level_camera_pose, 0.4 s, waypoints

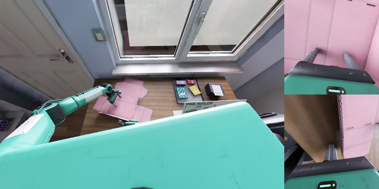R -63 835 177, 6 97 25, 25 -26 93, 0. L -226 848 416, 27 96 -8, -28 0 -96, 90. Base. Head -12 60. Camera 865, 0 87 50, 100 0 0
R484709294506597525525474593000 L443712354527596492472500404090 B500500500 E500500

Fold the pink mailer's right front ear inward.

R486710294507597525525474593000 L443716353526596492471500404090
